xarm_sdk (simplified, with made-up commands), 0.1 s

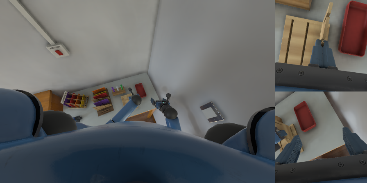R 376 -143 203, 66 19 -73, 10 -98 -16, 94. L 435 75 92, 46 20 -87, 41 -91 0, 4. Base. Camera 92 5 924, 44 3 -90, 7 -100 0
right.set_servo_cartesian([376.4, -143.3, 203.5, -167.4, -41.8, -2.4])
right.set_gripper_position(850)
left.set_servo_cartesian([434.7, 74.7, 92.3, 180.0, -30.1, 24.2])
left.set_gripper_position(34)
base.move(0.0, 0.0, 0.0)

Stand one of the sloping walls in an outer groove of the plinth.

right.set_servo_cartesian([376.4, -143.3, 203.4, -167.4, -41.8, -2.4])
left.set_servo_cartesian([436.0, 74.4, 87.1, 179.9, -28.7, 23.7])
left.set_gripper_position(0)
base.move(0.0, 0.1, 0.0)
